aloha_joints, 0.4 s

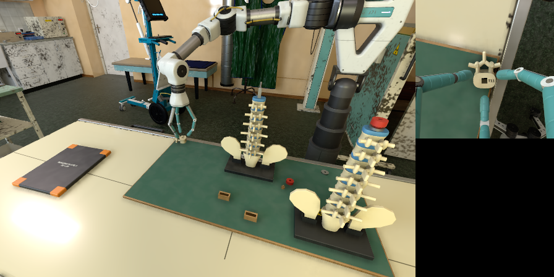R joints 85 81 -116 59 -73 62 -9, 413 -695 781, 0 0 -100, -96 30 0, 44, tips 0 -29 199, 24 14 199, -24 14 199. Torso joints 371. Base. Camera 1148 -297 1253, -80 -30 -52, -34 94 -1
[1.485, 1.422, -2.024, 1.030, -1.277, 1.082, -0.159, 0.25, 0.000, -0.029, 0.199, 0.024, 0.014, 0.199, -0.024, 0.014, 0.199, 0.371, 0.000, 0.000, 0.000]

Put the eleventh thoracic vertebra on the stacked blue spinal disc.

[1.419, 1.390, -2.034, 0.993, -1.220, 1.022, -0.185, 0.25, 0.000, -0.029, 0.199, 0.024, 0.014, 0.199, -0.024, 0.014, 0.200, 0.371, 0.000, 0.000, 0.000]
